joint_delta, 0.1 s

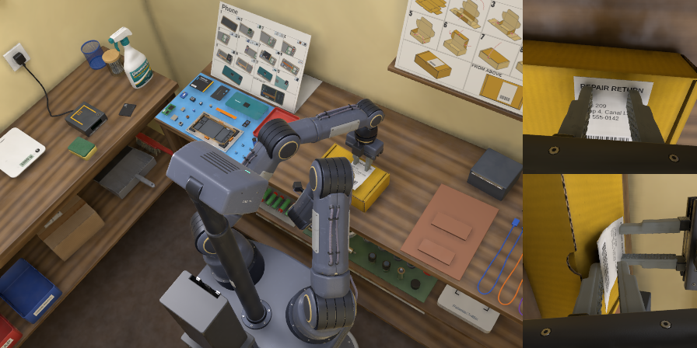R joints -44 54 2 124 57 -72 -113, 469 7 83, 93 -8 -35, 35 -3 94, 14. L joints -32 61 -19 57 0 78 17, 556 1 79, -13 1 -99, -9 -100 0, 34. Torso joints 448. Base. Camera -317 -519 1511, 38 44 -81, 60 -79 -15

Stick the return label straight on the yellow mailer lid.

R499498501500502501498501 L502503500500501497499500
